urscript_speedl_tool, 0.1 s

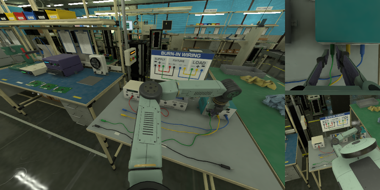R 444 461 437, 21 94 27, 94 -12 -32, 22. Base. Camera 519, 0 58 81, 100 0 0

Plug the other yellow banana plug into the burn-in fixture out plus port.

speedl(in_tool([-0.038, -0.044, -0.108, 0.06, 0.02, -0.16]), a=5)
rq_move(208)
set_base([0.000, 0.000, 0.00])
